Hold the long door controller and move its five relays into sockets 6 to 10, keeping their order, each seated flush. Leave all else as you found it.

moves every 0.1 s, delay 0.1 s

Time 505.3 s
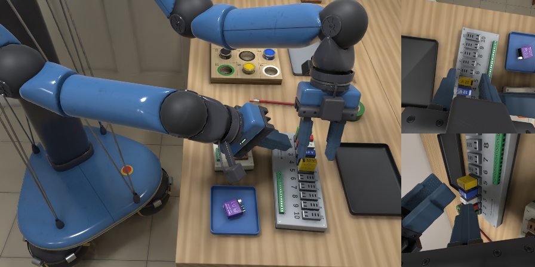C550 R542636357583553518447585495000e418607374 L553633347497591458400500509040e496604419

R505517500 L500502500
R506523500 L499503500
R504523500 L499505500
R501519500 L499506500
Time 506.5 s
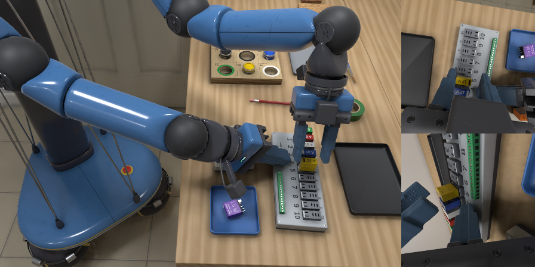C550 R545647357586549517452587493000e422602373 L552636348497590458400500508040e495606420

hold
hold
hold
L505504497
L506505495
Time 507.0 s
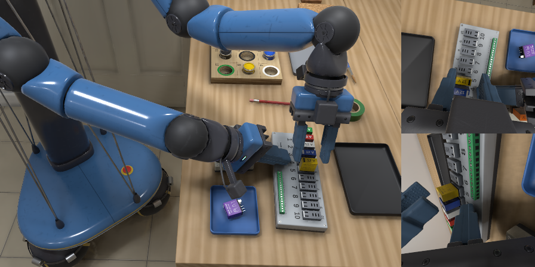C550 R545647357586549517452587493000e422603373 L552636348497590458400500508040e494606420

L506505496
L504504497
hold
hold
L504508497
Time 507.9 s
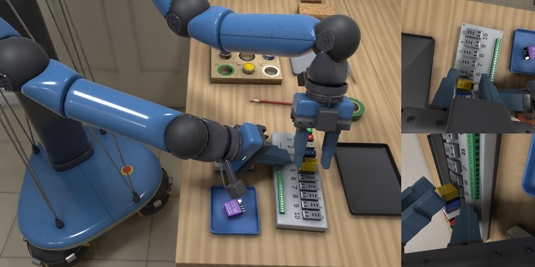C550 R545647357586549517452587493000e422603373 L553640347497590458400500508040e495606420

L503512498
L503508498
hold
hold
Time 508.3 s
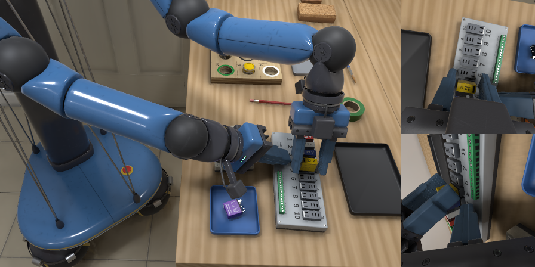C550 R545647357586549517452587493000e422603373 L553645347497590458400500508040e494607420

L503503498501500500460
hold
hold
hold
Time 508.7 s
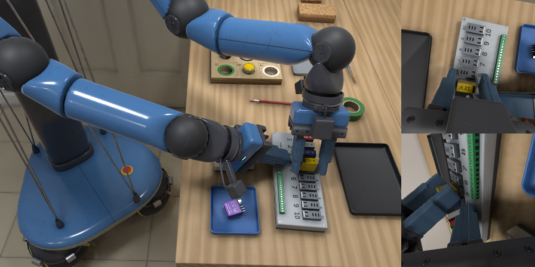C550 R545647357586549517452587493000e422603373 L553645347497591458400501508040e494607420

hold
hold
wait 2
L503499498
L503495498
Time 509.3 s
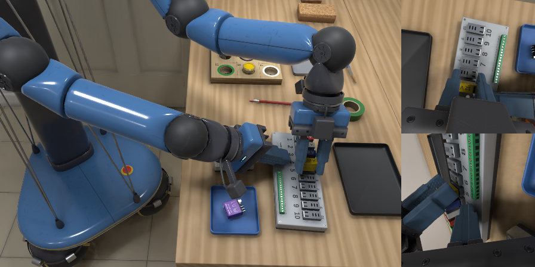C550 R545647357586549517452587493000e422603373 L553645347497591458400501508028e494607420

L503490498
L503486497
L503484497
L502490494
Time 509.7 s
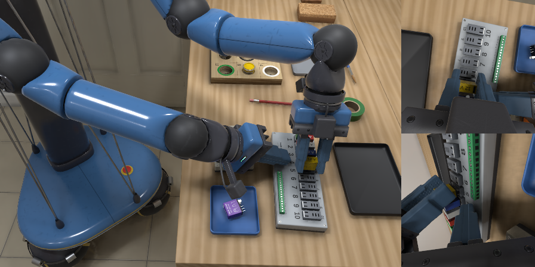C550 R545647357586549517452587493000e421603373 L553642347497591458400500508028e494606420

L502501485
L502503474500500501500
L501504464
L500507457
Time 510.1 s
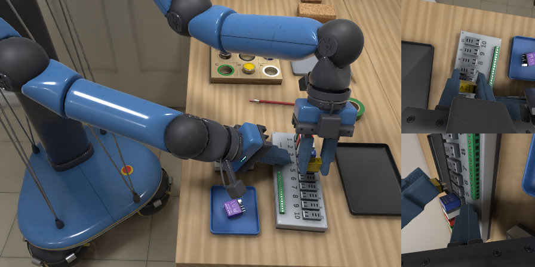C550 R545647357586549517452587493000e421603373 L552639341497591458400500508028e496602416

L500509459
L501509466500500500500
L502509477
L503508488
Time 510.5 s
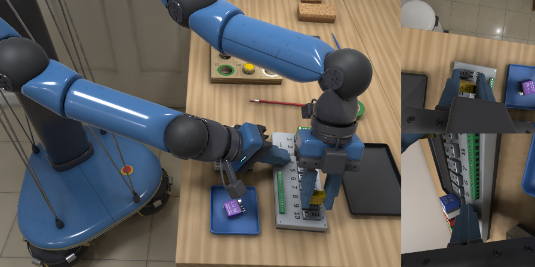C550 R545647357586549517452587493000e421603373 L551641325496591458400500508028e498590406

L503506494
hold
hold
hold
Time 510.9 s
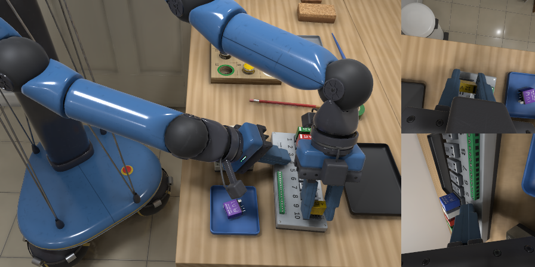C550 R545647357586549517452587493000e422603373 L551642322497591458400500508028e498587403

hold
hold
L504505498
hold
L504504498
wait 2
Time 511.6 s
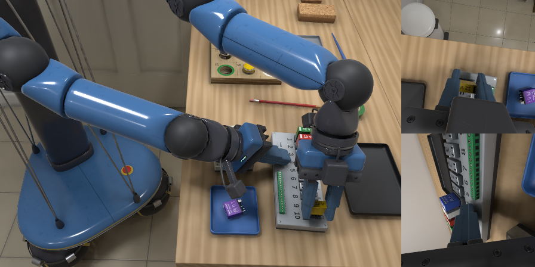C550 R545647357586549517452587493000e422603373 L551642322497591458400500508028e498586403

hold
L503507498
L503509498
L503510498
L503511498
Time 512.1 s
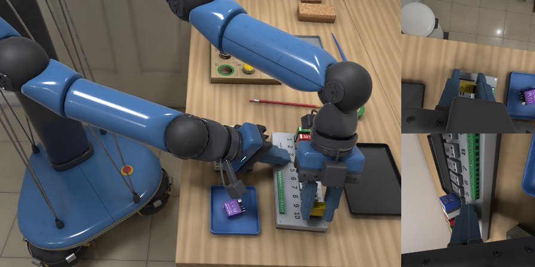C550 R545647357586549517452587493000e422603373 L551643322497591458400500508028e498586403

hold
hold
L503514498
L503519499
L503521499
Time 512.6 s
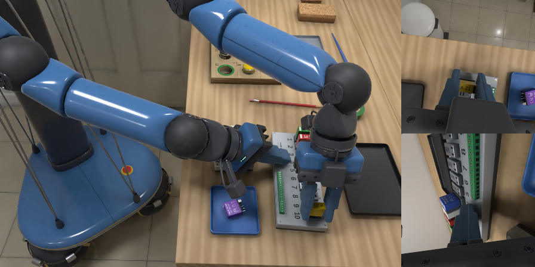C550 R545647357586549517452587493000e422602373 L551644322497591458400500508028e498586403

hold
L503511498
L504503498
L503502498
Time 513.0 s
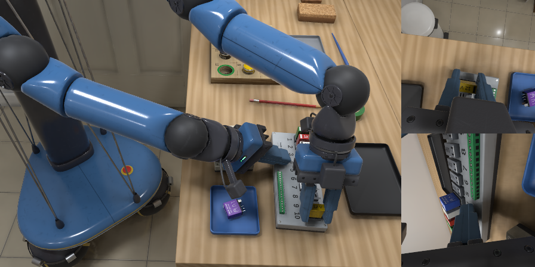C550 R545647357586549517452587493000e422602373 L551645322497590457400500508028e499586403

L503501498
hold
hold
L504503498500500500510
L504504498500500500512
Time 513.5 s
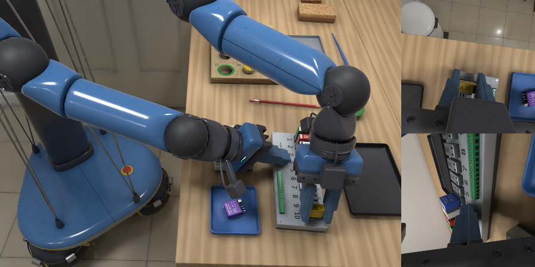C550 R545647357586549517452587493000e421603373 L551645322497591458400500508028e498586403

hold
L503505498501500501500
hold
L503503498
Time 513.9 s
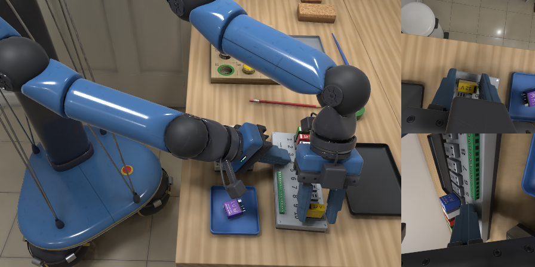C550 R545647357586549517452587493000e422603373 L551645322497591458400500508040e498586403

L503496499500500500500
L504490503499500500500
L505488517498500501500
L506490532498500501500
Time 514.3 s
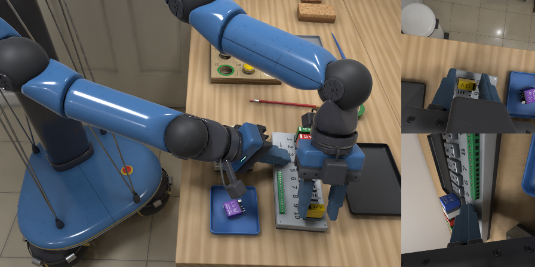C550 R545647357586549517452587493000e422603373 L551641323497590457400501508040e498588405

L506496543497500501500
L506502548497500501500
L507507545497500501500
L507510538
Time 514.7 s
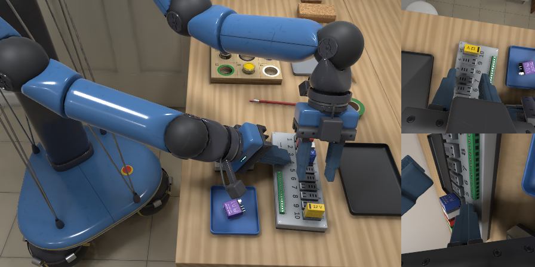C550 R545647357586549517452587493000e422603373 L552637341497588453400501508040e495604418

L505513524499501502500
L504514511
L504511502500500501500
hold
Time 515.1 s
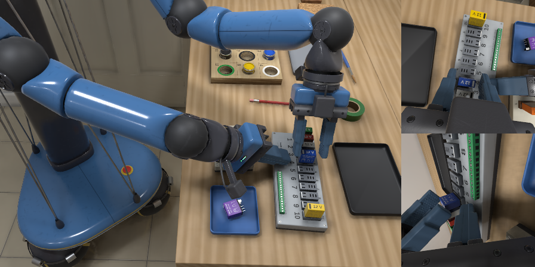C550 R545647357586549517452587493000e422603373 L553641354496587450400500508040e493611426

L503504498
hold
L503504498500500500460
hold
hold
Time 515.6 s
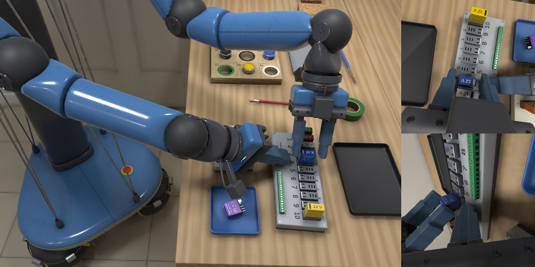C550 R545647357586549517452587493000e422603373 L553641354496587450400500508040e493611426

hold
hold
hold
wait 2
L503499498
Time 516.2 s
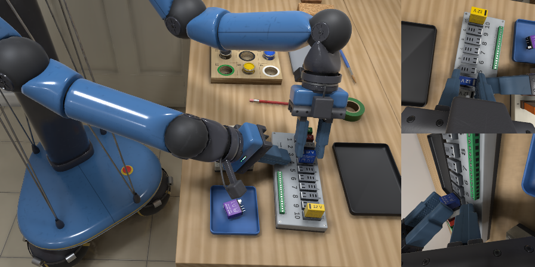C550 R545647357586549517452587493000e422603373 L553641354496587450400500508028e493611426

L503495498
L503490498
L503486498
L503485497
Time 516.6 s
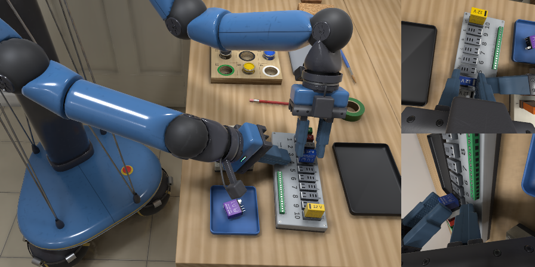C550 R545647357586549517452587493000e421603373 L553640354496587451400500508028e493611426

L503492495
L503501485
L502503474
L500505463
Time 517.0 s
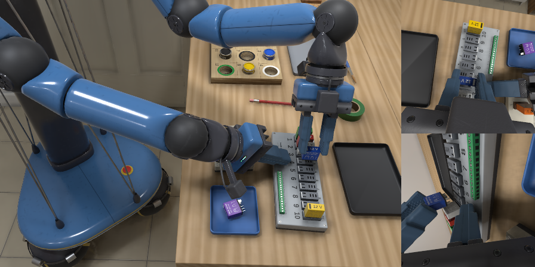C550 R545647357586549517452587493000e421603373 L553635350496587450400500508028e494609424

L499508457
L501509459
L502510466
L502509478
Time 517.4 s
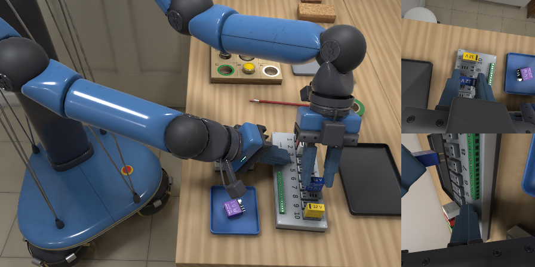C550 R545647357586549517452587493000e421603373 L552637333496587450400500508028e496601415

L502508488
L503507494
hold
hold
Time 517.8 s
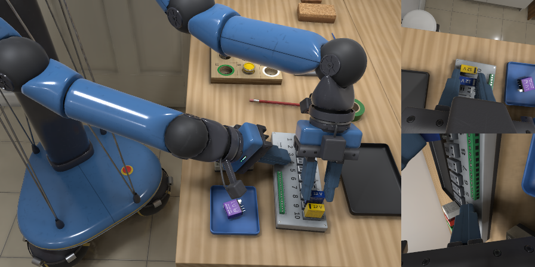C550 R545647357586549517452587493000e422603373 L551639329496587450400500508028e496598411

hold
L503506498
L503508498
L503510498
L503511498
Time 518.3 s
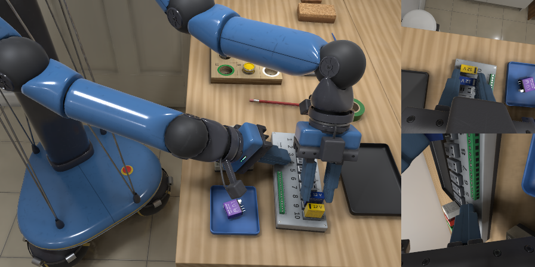C550 R545647357586549517452587493000e422603373 L551640329496587450400500508028e496598412

hold
hold
L504514498
L504519498
L504521499
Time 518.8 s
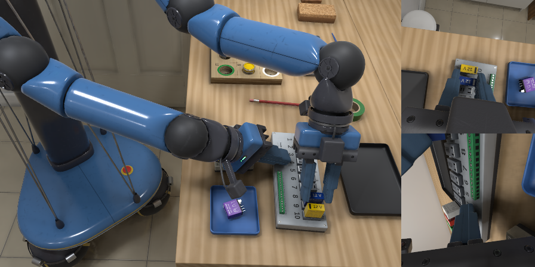C550 R545647357586549517452587493000e422602373 L551640329496586450400500508028e496598412

hold
L504511498
L504503498
L503501498
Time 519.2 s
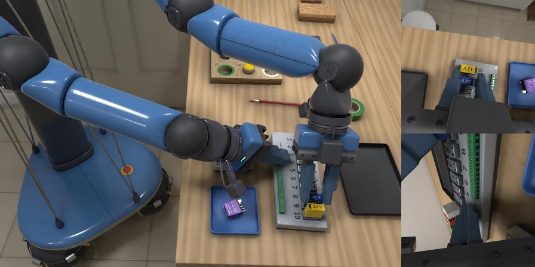C550 R545647357586549517452587493000e422602373 L551641329496586449400500508028e496598412

hold
hold
L504502498500500501510
L504503498500500501512
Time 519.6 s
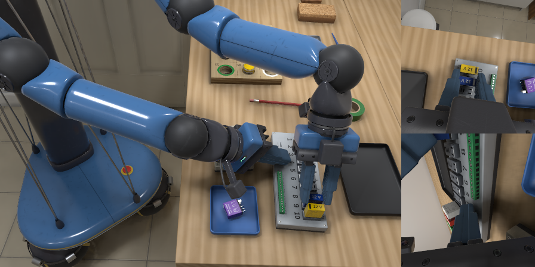C550 R545647357586549517452587493000e421603373 L551641329496587450400500508028e496598412

L504504498
hold
hold
L503503499
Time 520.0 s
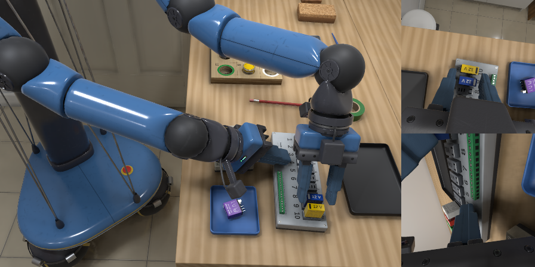C550 R545647357586549517452587493000e422603373 L552641329496586450400500508040e496598412

L503499501
L503495506
L505495520
L506498534
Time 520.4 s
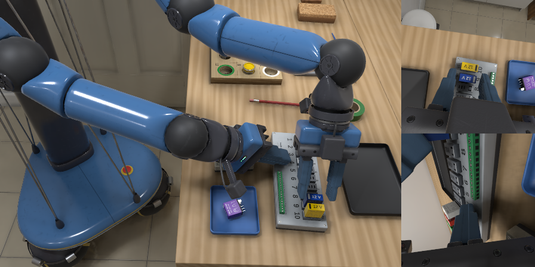C550 R545647357586549517452587493000e422603373 L552639331496586450400500508040e496599413

L506501541
L507504543
L507508539
L505511532
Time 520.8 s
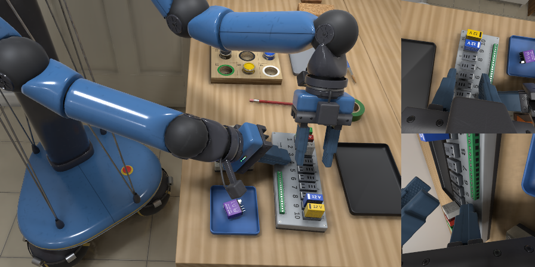C550 R545647357586549517452587493000e422603373 L553637348496586450400500508040e494608423

L505513519
L504513507
L503510500
hold
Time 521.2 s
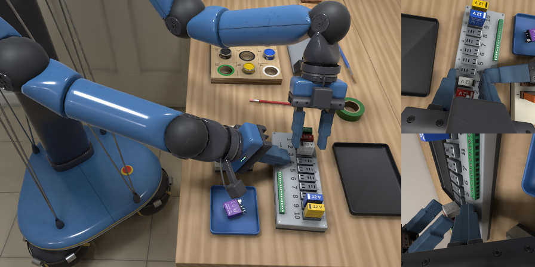C550 R545647357586549517452587493000e422603373 L554641359496586450400500508040e492613429

hold
hold
hold
L504503498501500500460
hold
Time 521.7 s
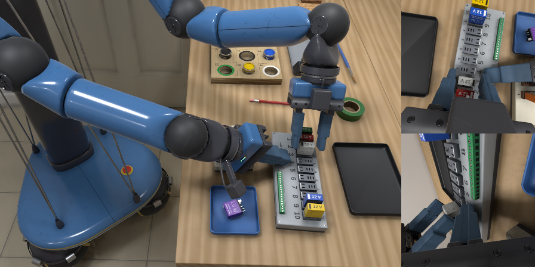C550 R545647357586549517452587493000e422603373 L554641359496586450400500508040e492613429

hold
L503504498
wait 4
L503500498
L503495498
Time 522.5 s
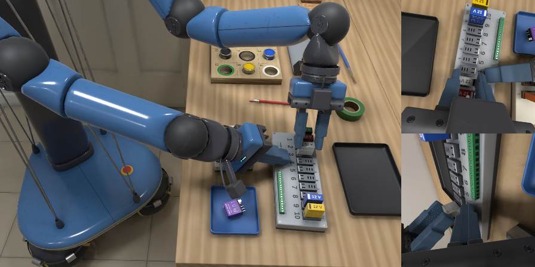C550 R545647357586549517452587493000e422603373 L554641359496587450400500508028e492613429

L503491498
L503487498
L503485497
L503488495
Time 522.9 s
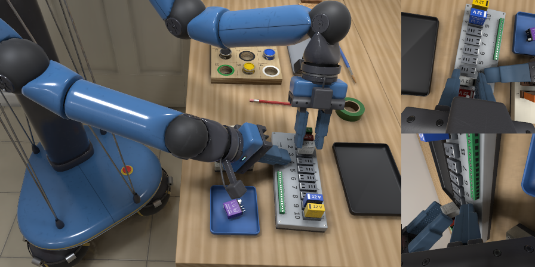C550 R545647357586549517452587493000e421603373 L554639359496587451400500508028e493613429

L502500485
L502503473
L501505463
L500507458
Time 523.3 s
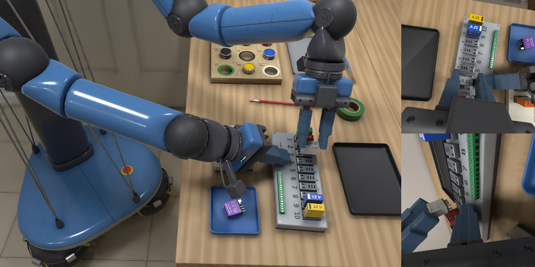C550 R545647357586549517452587493000e421603373 L553635353496587450400500508028e494609425

L500509460
L501510466
L502509477
L503508487
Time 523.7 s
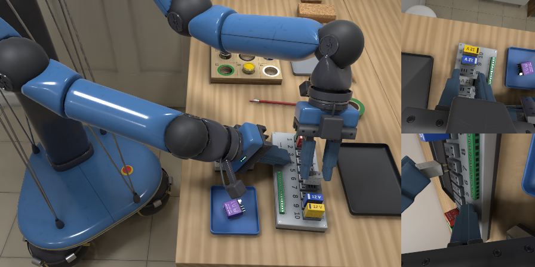C550 R545647357586549517452587493000e421603373 L552637337496587451400500508028e496602416

L503506494
hold
hold
hold
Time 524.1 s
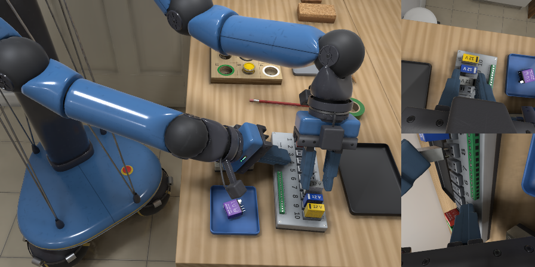C550 R545647357586549517452587493000e421603373 L552638334496587450400500508028e496601414

L503507498
L503509498
L503510498
L503511498501499501500
hold
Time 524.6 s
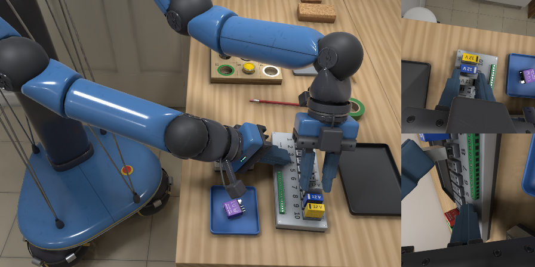C550 R545647357586549517452587493000e422603373 L552639334496587450400500508028e496601415

L503510498501500501500
hold
hold
L503514498
L503519498
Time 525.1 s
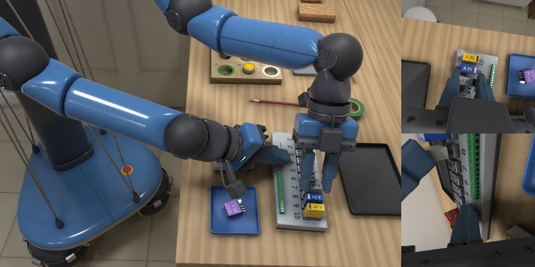C550 R545647357586549517452587493000e422602373 L552640334496587450400500508028e496601415

L503521498
hold
L503511498
L504503498
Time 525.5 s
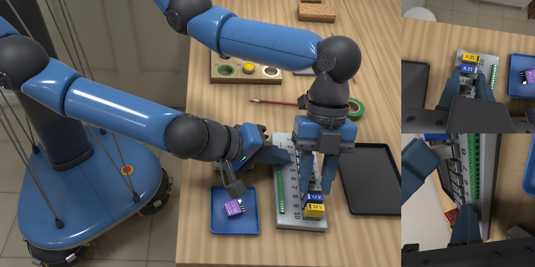C550 R545647357586549517452587493000e422602373 L552641334496586449400500508028e496601415

L504501498
hold
hold
L503502498500500500510
L503504498500500500512
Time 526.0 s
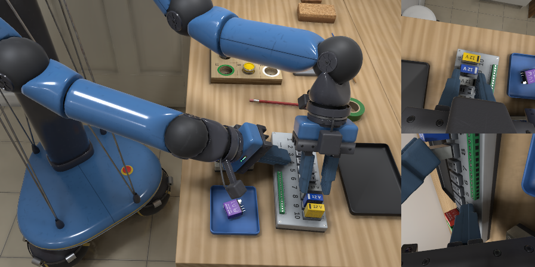C550 R545647357586549517452587493000e421603373 L552641334496587451400500508028e496601415

hold
hold
hold
L503504499
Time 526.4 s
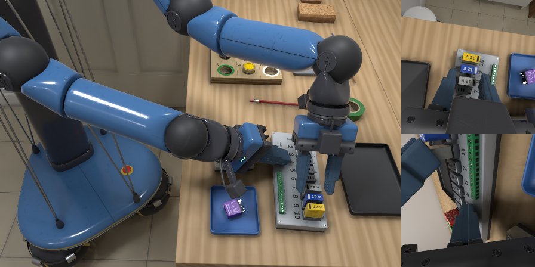C550 R545647357586549517452587493000e422603373 L552641334496587450400500508040e495601415

L504499501
L504495507
L505496520
L506499534
